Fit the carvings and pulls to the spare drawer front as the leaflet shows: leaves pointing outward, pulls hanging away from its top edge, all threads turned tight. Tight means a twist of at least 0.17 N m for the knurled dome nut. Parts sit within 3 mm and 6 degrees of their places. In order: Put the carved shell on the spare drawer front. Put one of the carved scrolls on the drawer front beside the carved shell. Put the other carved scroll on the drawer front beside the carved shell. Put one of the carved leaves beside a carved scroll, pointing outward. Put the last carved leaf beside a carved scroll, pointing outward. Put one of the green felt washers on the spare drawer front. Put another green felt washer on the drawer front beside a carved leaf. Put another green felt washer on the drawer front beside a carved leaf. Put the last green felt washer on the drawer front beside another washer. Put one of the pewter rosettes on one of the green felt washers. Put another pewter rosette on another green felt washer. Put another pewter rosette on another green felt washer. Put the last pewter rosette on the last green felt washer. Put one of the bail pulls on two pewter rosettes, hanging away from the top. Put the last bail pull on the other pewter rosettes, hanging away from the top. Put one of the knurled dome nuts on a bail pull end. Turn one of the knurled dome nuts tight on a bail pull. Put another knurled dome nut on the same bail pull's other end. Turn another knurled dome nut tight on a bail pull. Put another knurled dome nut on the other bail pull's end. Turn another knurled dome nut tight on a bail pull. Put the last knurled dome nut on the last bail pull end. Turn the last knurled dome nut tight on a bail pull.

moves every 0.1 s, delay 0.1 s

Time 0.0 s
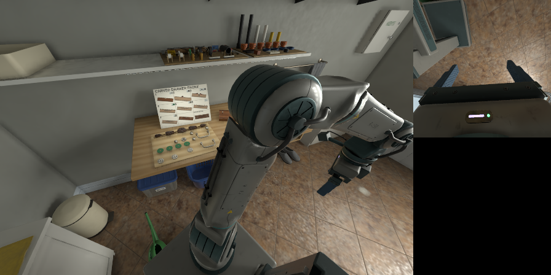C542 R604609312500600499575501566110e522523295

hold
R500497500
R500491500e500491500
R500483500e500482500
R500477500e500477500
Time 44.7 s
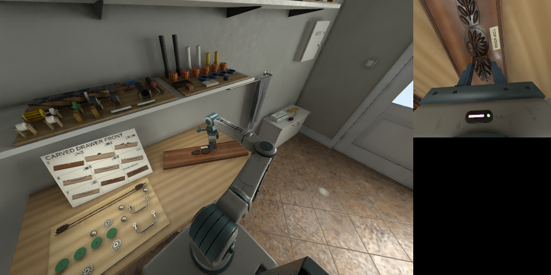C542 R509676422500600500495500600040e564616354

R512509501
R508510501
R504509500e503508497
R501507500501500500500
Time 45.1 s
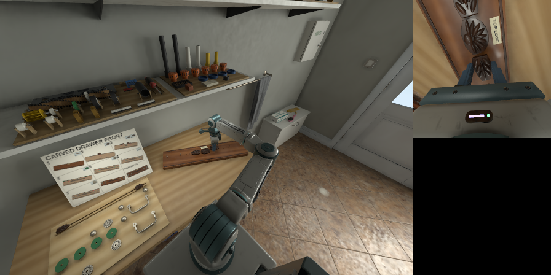C542 R514680422500600500495500600040e566619352

R500506500
R500506500
R500507500
R500506500
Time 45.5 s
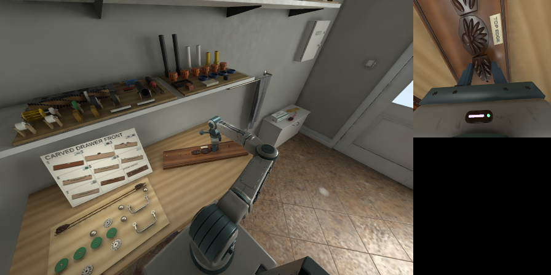C542 R514682422500600500495500600040e566620352

hold
hold
R500502500500500501510
R500502500500500500509
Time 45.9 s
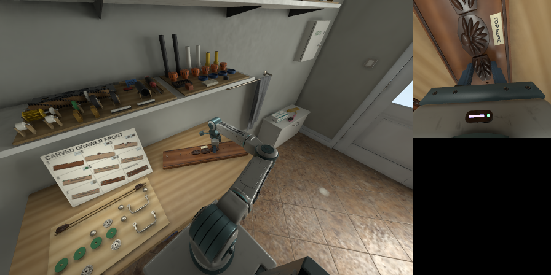C542 R514683423500600500495500600040e566620352

R500502500500500500500
hold
R499498500
R500491500
R499483499e501493499
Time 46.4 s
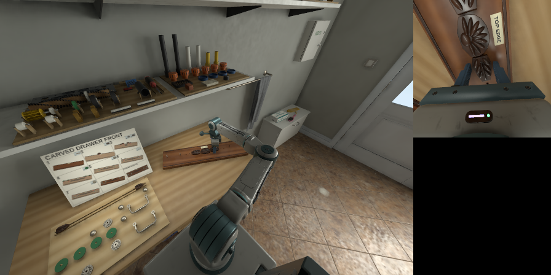C542 R514683422500600500495500600049e566619352

R495476496e500489501
R488473492500499500492e499488502
R474479484500497500500e496489503
R461486476500496500500e493493506
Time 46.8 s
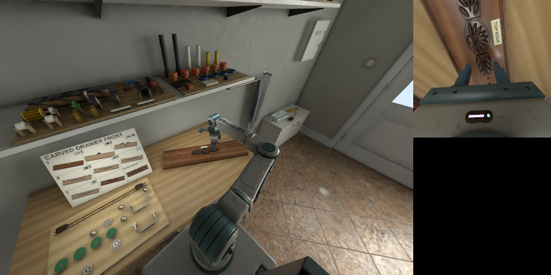C542 R511674421500600500494499600042e566616352

R452496470499495500500
R449499467499494500500e485499511
R448500466500494500500e482499513
R447499466500493500500e478501515
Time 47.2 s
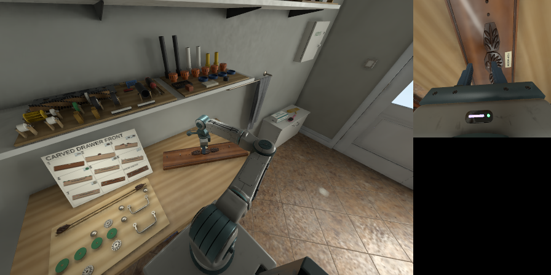C542 R490671407500600500486500599041e560613357

R447499467500493500500e474499517
R447501466499494500500e470500518
R447500466499494500500e467498518
R447501466500494500500e463501518
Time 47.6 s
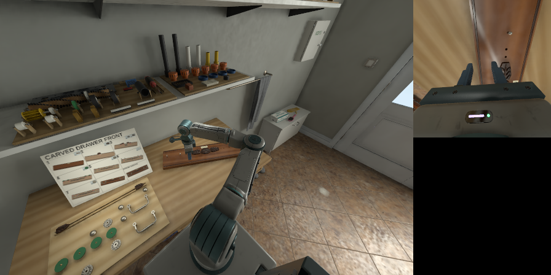C542 R467671393500600500477500597041e547613365

R447500467500494501500e460502517
R447499466500493501500e456501516
R448500466499493500500e454499514
R447500466500494500500e450499513
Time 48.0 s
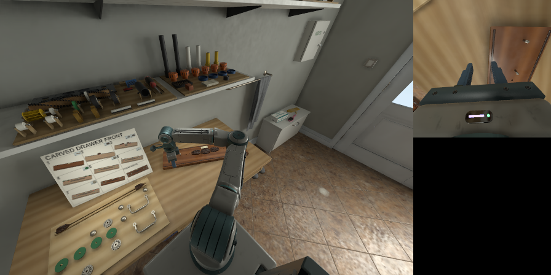C542 R444671379500600500467500594041e528613372

R447500467500494500500e449501510
R448499468500494501500e447499506
R452502469500494500500e449500503
R456500471500494500500e452500500
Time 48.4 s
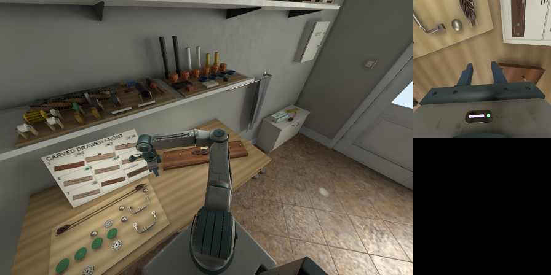C542 R422671365500600500459500591041e506613375

R462500476500495501500e458500498
R468504479500497501500e465504497
R474506484500498501500e471505498
R481510488
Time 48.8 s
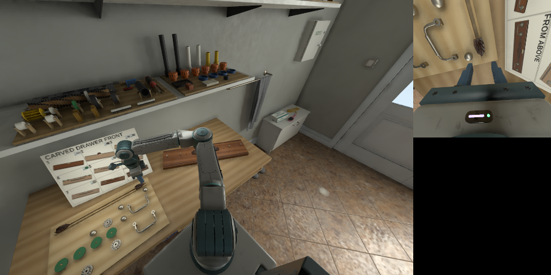C542 R406672355500600500453500589041e490614374

R489511493500499500500
R495510496
hold
hold
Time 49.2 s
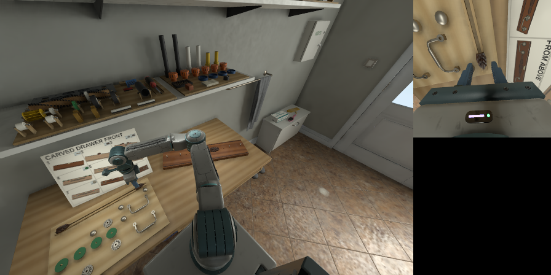C542 R402677352500600500452500588041e486616373

R500500500
hold
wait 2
R501508500
R501517499
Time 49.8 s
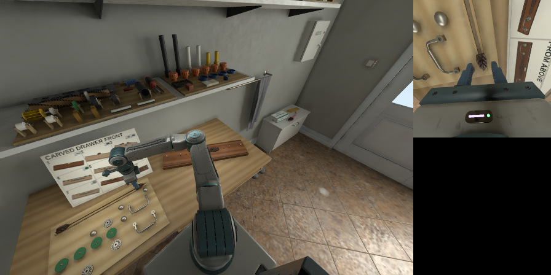C542 R402677352500600500452500588041e486616373

R501519500e501512500
R500514500e501511500
R500509500
R500506500
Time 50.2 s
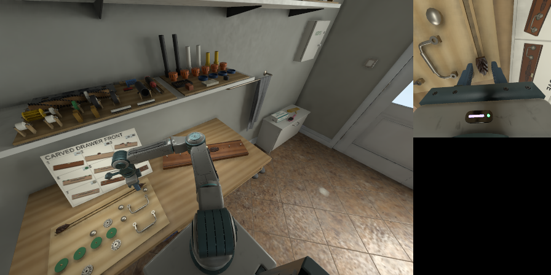C542 R402684352500600500452500588041e487620373

hold
R500501500499500500473
hold
hold
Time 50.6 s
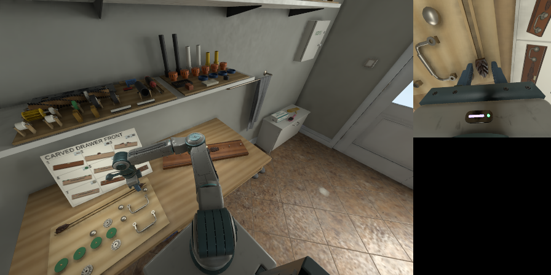C542 R402685352500600500452500588028e487620373

hold
R500498500
R500492500
R501484500
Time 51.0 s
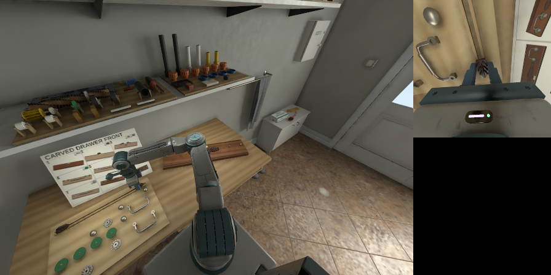C542 R402684352500600500452500588027e487619373

R503475502500502500500e504489501
R507470506500506500500
R514476513500517500500
R521485518500527500500e523491503
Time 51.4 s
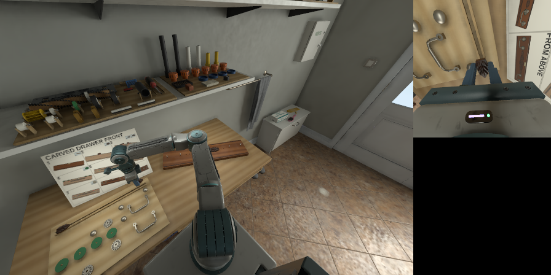C542 R405673355500600500463500593027e491614374

R523493520500532500500e527497503
R522497519500533499500e523499502
R521499519500533499500e522498501
R521500518500533500500e525501501
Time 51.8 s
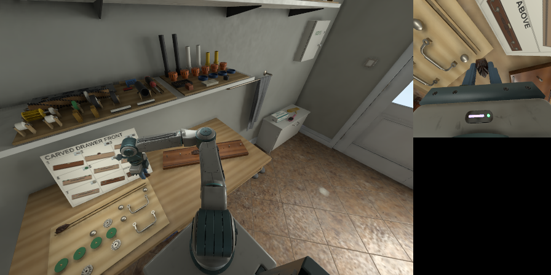C542 R415670363500600500511500599027e501612375

R522500519500533500500e523499500
R522500519500533500500e523498500
R521501518500533499500e521501499
R521499518500532500500e522498498
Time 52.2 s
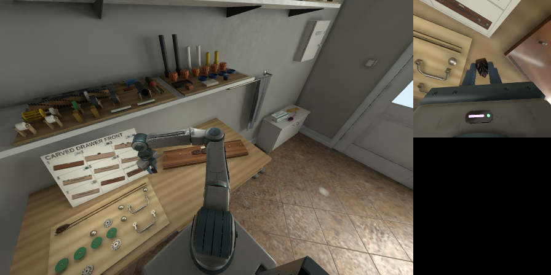C542 R424672371500600500557500582027e511613374

R521501518500532500500e522500498
R521499519500533500500e521499497
R521500519500533499500e521498497
R522501519500533499500e519501497
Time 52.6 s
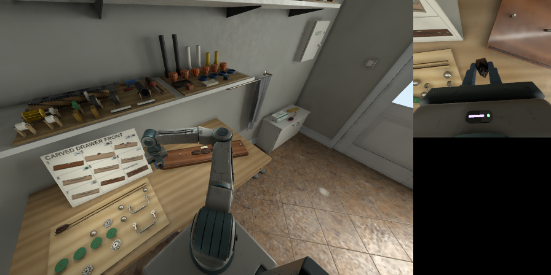C542 R433670379500600500589500546027e520611373

R521499519500533500500e519498496
R521501518500533500500e518498496
R521500518500533500500e517500496
R521499519500533500500e516499496
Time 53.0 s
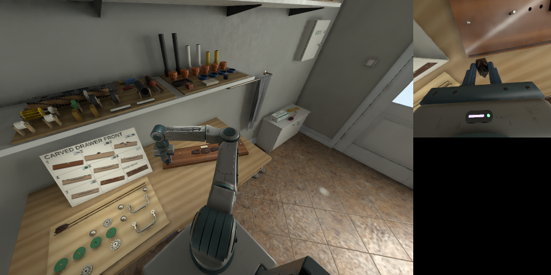C542 R442671387500600500600500498027e529612372

R522501519500533500500e518501495
R522500519500533500500e516498495
R521499518500533499500e515497495
R521500518500533499500e514498495
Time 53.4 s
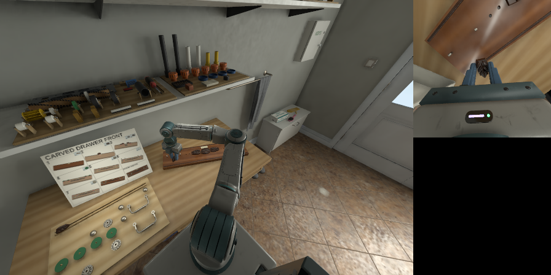C542 R451671395500600500587500451027e535611370

R521500519500533500500e514499495
R521500519500532500500e513498495
R521500518500532500500e513500495
R521500518500533500500e512499495
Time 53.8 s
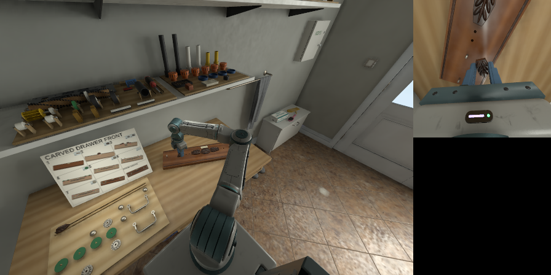C542 R461671402500600499554500416027e541611368

R522501519501533499500e510501496
R522503519500531499500
R520504518500523500500
R518507516501515500500
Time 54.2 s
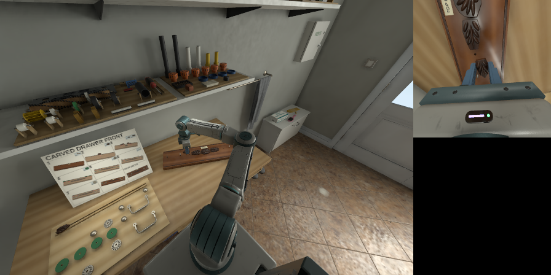C542 R470673410500600499514500401027e545612366

R512508511501508500500
R507508506
R503505502
hold
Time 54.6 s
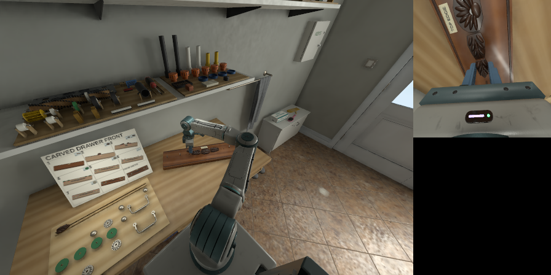C542 R474676414500600500506500400027e546613365

hold
hold
R500500500
hold
R499501501
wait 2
